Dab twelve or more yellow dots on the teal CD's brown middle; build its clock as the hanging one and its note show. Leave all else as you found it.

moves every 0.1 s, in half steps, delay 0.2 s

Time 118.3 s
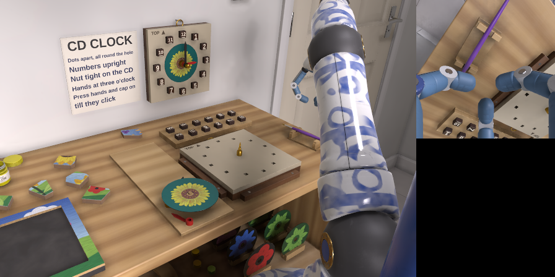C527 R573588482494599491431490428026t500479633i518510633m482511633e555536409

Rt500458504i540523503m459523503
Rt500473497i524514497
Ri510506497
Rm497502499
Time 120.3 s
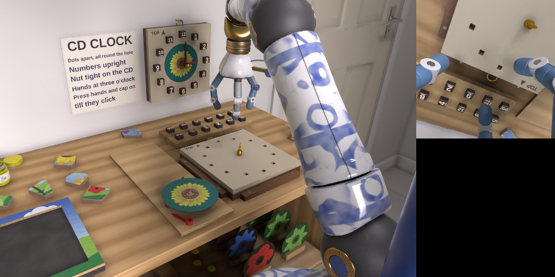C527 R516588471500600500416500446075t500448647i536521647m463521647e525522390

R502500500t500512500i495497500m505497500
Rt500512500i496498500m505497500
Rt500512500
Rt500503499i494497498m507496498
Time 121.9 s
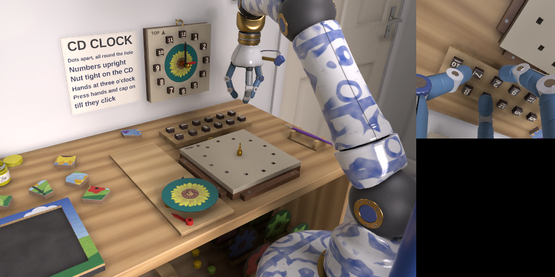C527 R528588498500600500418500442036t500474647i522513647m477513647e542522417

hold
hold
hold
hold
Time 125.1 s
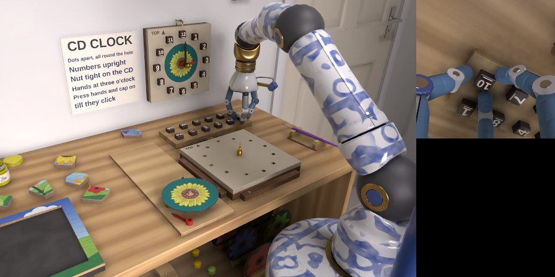C527 R527612511500600500418500442027t500475647i518510646m483509647e543531433

Rt500507497m505498497
Ri495497498
R500494500t500506498m505497498
R500476500
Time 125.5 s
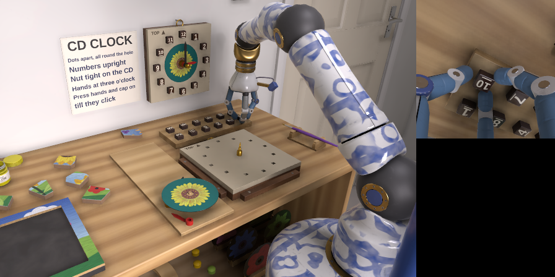C527 R527612511500600500418500442025t500475647i517510646m485509646e543531433

R497454492
R490434475t500503499m503499499
R477436450t500502500i498499499m502499499e495460452
R465458421e491452431
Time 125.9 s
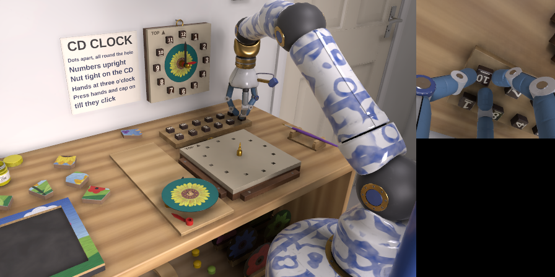C527 R527607510500600500418500442016t500481645i513508645m488506645e543529432

R465480423t500501502i502501502m497502502
R481492457t500498501i503502502
Rt500501500i498499500m501500500
Rt500502500i501500501m498501501
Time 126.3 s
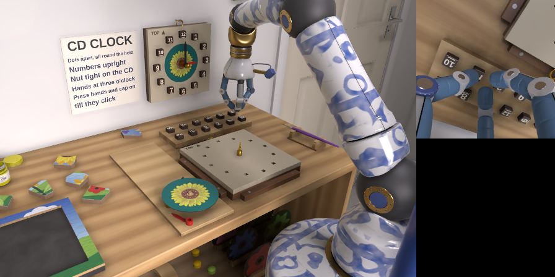C527 R521598497500600501418500442013t500482646i512507645m490506644e543520419

R502500504500500500500t500501500i501500500m499501500
R509500519t500497501i504502501m496503501
R517502537t500493501i507504501m492504501
R526506556t500492501i508505501m491505501
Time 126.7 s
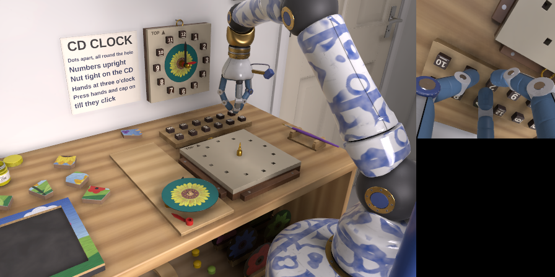C527 R521597496500600501418500442015t500483646i513508646m487507646e543520418

R530510562500498500500t500494500
R526518554
R519526539500498500500
R511530521
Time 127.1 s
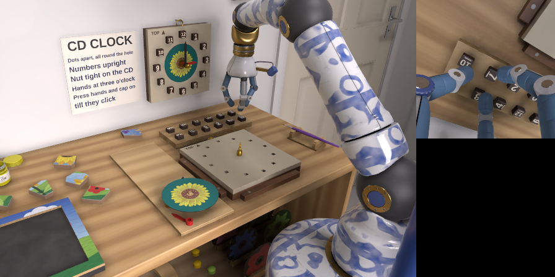C527 R525599506500600500418500442033t500475647i521512647m479512647e543525427

R504526506
R500514500
hold
hold
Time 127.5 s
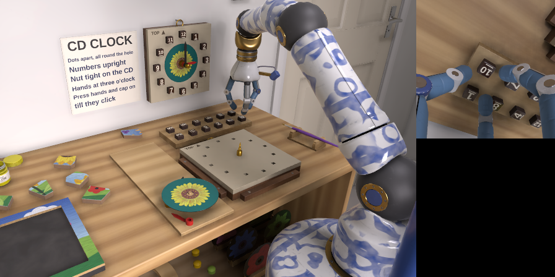C527 R528604511500600500419500441036t500474647i522513647m478513647e544530432

hold
R500514498500506500500
R498530496500510500500
R498536498500508500500
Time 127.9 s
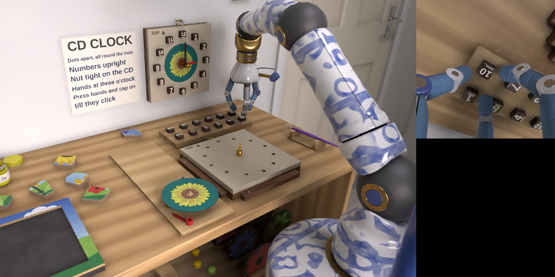C527 R528605511500600500419500441036t500474647i522513647m478513647e544530432

R500528498500506500500
R502516498
hold
R500502502
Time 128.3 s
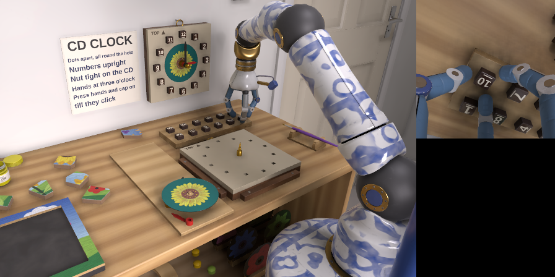C527 R528611511500600500416500446036t500474647i522513647m478513647e543531432

Rm501500500
Rt500503500i497498500m503498500
R500502500t500505500i495497500m505497500
Rt500505500
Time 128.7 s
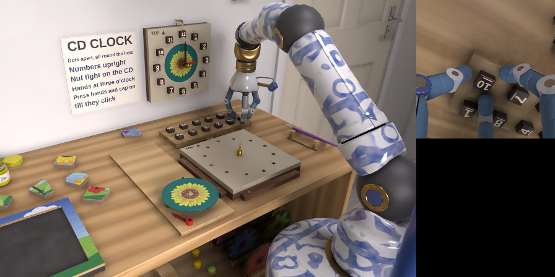C527 R528611511500600500415500447036t500474647i522513647m478513647e543531433

Rt500500499i495497500m505497500
Ri495497500m505497500
Rt500505498i496498498m504498498
Rt500506499i495498497m505498497
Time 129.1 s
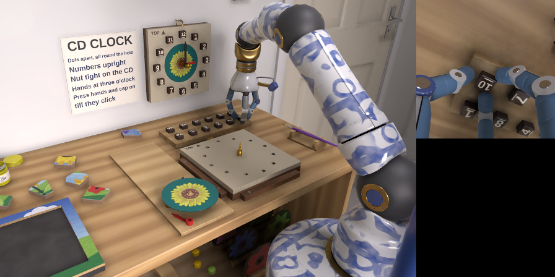C527 R528611511500600500415500447027t500477647i518510647m482510647e543531433

hold
hold
hold
hold
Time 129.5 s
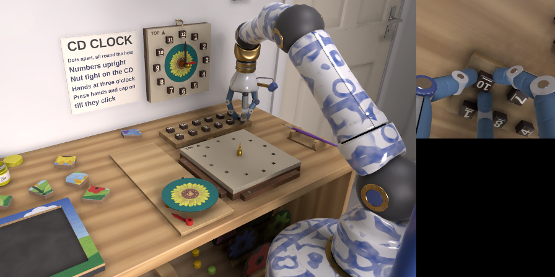C527 R528612511500600500416500447021t500481646i516508646m484508646e543531432

hold
R500484500
R498464498
R493442483
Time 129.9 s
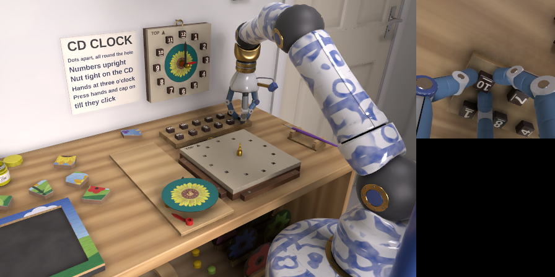C527 R528612511500600500416500447021t500481646i516509646m484509646e543531432

R484432465e497468464
R470444436500498500500t500502499
R460468411500496500500
R457484399
